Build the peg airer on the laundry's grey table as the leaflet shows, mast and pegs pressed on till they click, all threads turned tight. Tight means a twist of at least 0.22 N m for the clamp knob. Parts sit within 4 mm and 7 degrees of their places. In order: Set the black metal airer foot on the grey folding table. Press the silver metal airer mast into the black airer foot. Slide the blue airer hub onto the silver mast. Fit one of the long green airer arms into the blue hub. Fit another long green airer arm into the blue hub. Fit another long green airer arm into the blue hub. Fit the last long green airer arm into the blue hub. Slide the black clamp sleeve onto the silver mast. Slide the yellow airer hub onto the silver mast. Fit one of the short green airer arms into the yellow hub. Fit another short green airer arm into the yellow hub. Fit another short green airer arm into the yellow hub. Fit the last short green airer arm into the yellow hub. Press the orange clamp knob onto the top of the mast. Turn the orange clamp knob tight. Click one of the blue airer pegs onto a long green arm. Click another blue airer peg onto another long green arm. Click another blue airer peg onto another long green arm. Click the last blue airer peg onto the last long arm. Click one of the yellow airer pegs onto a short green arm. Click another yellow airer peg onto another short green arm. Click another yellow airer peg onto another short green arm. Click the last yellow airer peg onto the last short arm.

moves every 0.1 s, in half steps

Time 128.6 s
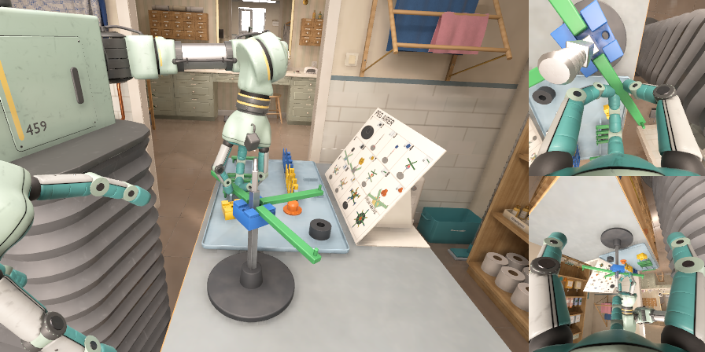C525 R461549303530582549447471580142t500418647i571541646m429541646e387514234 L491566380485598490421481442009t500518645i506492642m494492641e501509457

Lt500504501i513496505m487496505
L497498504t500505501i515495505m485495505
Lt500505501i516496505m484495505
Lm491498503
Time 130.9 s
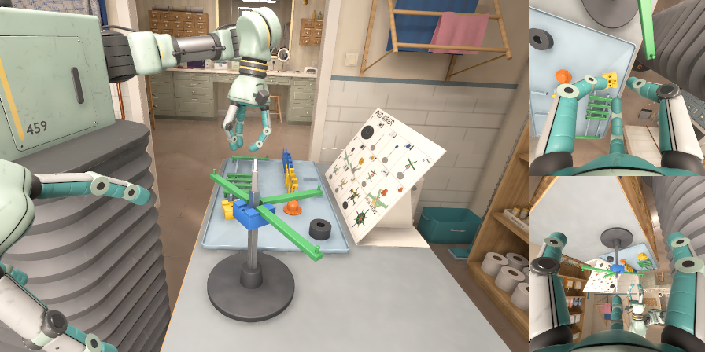C525 R461549303530581549447471580142t500418647i571541646m429541646e387514234 L491555416488598487435483426033t500524647i521488647m479488647e481504491

L491516657502470500500
L491520655504472499500
L491526655504472499500
L491528655504472499500
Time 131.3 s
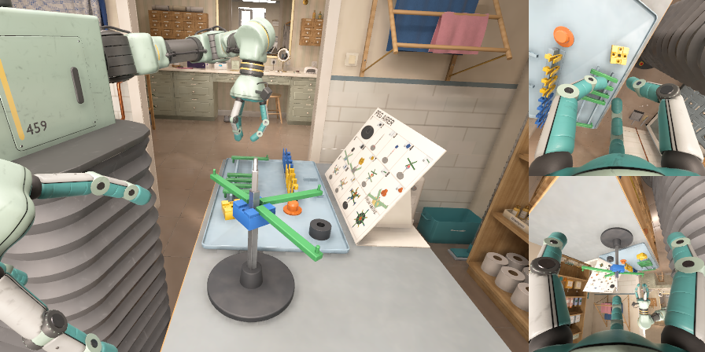C525 R461549303530582549447471580142t500418647i571541646m429541646e387515234 L490558443491599486449484415033t500524647i521488647m479488647e458509510

L489532654504470499500
L489534654502470498500
L490538652502472498500
L490542651504472499500
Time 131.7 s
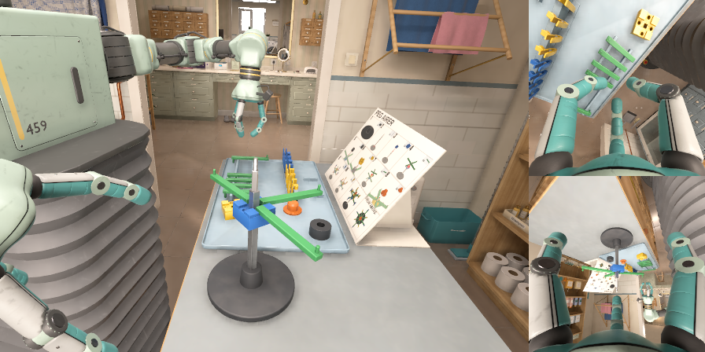C525 R461549303530582549447471580142t500418647i571541646m429541646e388515234 L489565470494599486465484408033t500524647i521488647m479488647e436513519

L490546649504472499500e414514514
Re500494500 L490550649504472499500e429514510
L491556647502472498500e442514506
L489562644504472499500e457512503
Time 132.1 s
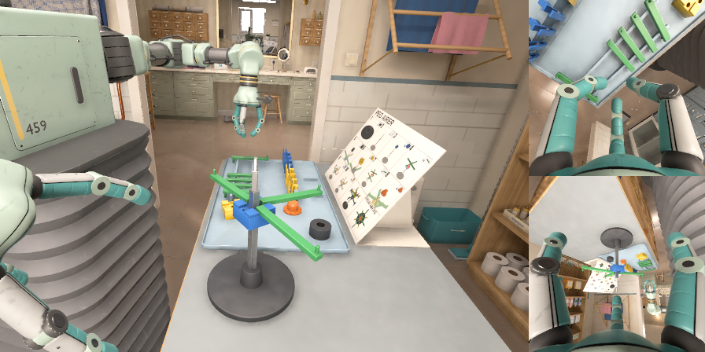C525 R461549303530582549447471580142t500418647i571541646m429541646e387514234 L488572493496599486479486403033t500524647i521488647m479488647e422515522

L490570638504474499500
L490578628504476499500
L492584606502480498500
L494584582502484498500
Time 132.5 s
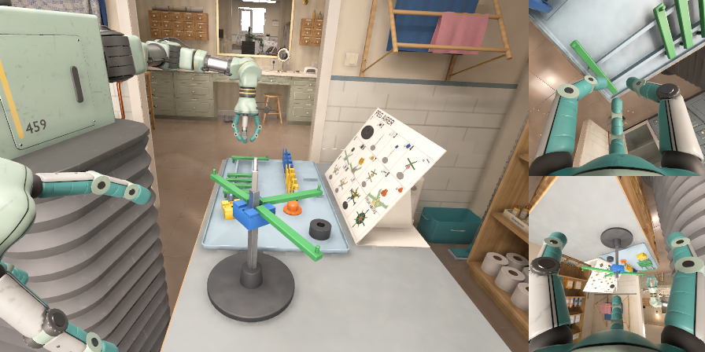C525 R461549303530582549447471580142t500418647i571541646m429541646e387514234 L487588519499599487496487401033t500524647i521488647m479488647e419517522

L495572550502490498500
L498554526
L497530508
L498512502
